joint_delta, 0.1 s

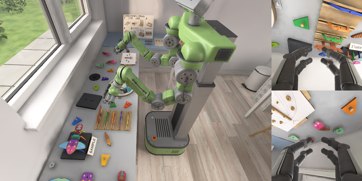R joints 27 -25 86 66 139 106 65, 530 -460 158, 51 -40 -77, 61 79 0, 24, tips 18 -20 146, 18 20 147, -18 20 147, -18 -20 147. L joints -7 -9 52 97 116 141 46, 545 175 133, 52 8 -85, -16 99 -1, 25, tips 18 21 147, 18 -21 146, -18 -20 146, -18 20 146. Torso joints 574. Base. Camera 355 803 840, -1 -72 -70, -100 0 2

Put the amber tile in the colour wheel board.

R500499500501499500500500t500500500i500500500m500500500r500500500 L605524484489568480443501t500500500i500500500m500500500r500500500 B500500500
